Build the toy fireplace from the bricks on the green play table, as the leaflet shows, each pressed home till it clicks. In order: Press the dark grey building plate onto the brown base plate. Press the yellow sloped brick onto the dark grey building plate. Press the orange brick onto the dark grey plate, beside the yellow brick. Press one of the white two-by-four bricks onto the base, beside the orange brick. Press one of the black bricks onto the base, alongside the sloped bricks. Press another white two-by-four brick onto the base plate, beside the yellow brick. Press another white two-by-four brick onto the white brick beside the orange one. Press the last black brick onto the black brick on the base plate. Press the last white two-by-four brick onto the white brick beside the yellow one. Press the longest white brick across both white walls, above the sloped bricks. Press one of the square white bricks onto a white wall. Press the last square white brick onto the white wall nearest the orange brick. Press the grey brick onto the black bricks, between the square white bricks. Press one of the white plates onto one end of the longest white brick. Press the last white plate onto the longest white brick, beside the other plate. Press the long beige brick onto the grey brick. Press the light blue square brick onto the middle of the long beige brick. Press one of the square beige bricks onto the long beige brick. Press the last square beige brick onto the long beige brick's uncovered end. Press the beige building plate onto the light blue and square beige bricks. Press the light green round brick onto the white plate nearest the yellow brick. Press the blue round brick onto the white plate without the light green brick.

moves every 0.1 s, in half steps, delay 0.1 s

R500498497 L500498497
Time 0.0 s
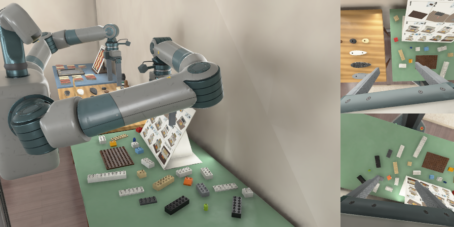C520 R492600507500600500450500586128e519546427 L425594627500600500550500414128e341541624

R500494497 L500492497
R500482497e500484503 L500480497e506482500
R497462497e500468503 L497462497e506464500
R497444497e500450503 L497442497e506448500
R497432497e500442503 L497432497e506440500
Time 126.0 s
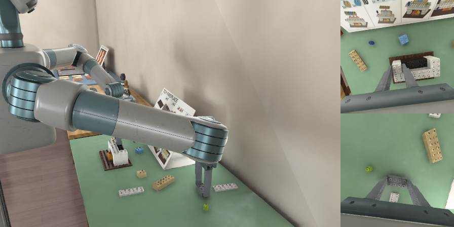C520 R531668490500600500471500596062e519576409 L434658576500600500535500406037e376556627

R499498499500500500490 L499498499
R499496499500500500490 L499496499
R499488499500500500490 L499486499
R499478499 L499474499
R499462499 L499464499
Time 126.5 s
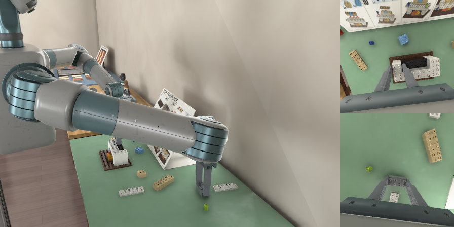C520 R531667490500600500471500596062e519575409 L434656576500600500535500406037e375556628

R496448501 L494460500e496474501
R482442510 L481458506
R462444526 L461460516
R432454548500498500500 L430470530
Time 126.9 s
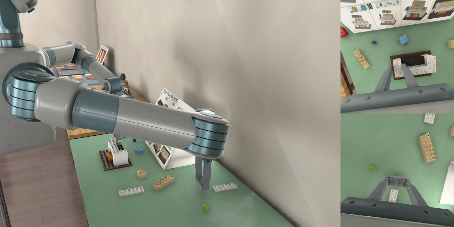C520 R529659491500600500471500596062e520572409 L432650577500600500535500406037e371552628

R407464570e505490565 L404482540
R391472582500498500500 L387492551
R384478589 L378496553
R382478587501498501500 L375498553
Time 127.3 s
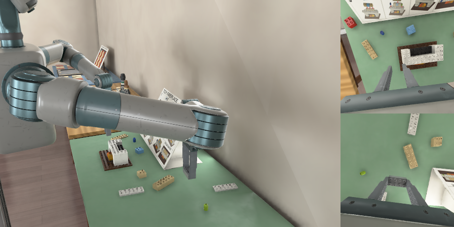C520 R513654504501600500470500595062e521571420 L416648584500600500535500406037e350551629

R382478587501496501500 L381502551
R382478587 L403512539
R382480587 L431524528
R382480587500498500500 L460522515
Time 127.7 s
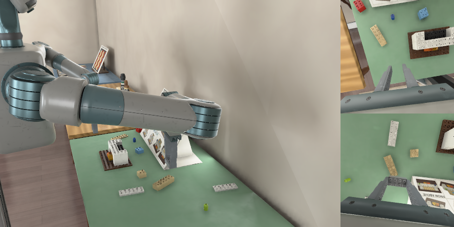C520 R495651518500600500468500595062e519572437 L400649592501600500535499406037e327553626

R384480589
R382480587501498501500
R382478587501498501500
R381478586501496501500
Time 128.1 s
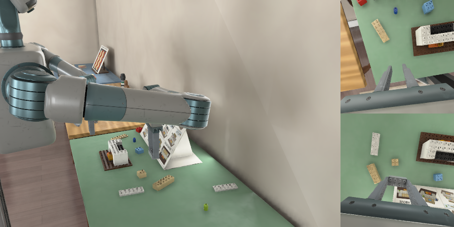C520 R477648533500600500468500595062e513572456 L397651593500600500535500406037e325554625

R381478586
R381478589
R381478589
R382478587501498499500
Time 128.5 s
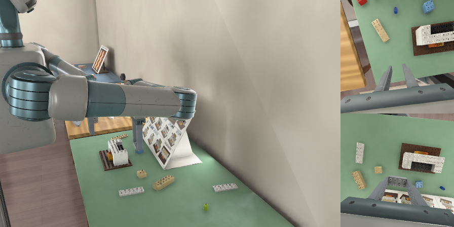C520 R458645547500600500466500594062e504572476 L397651593500600500535500406037e325554625

R387482583
R406496569503498500500
R429512550503498500500
R458524528
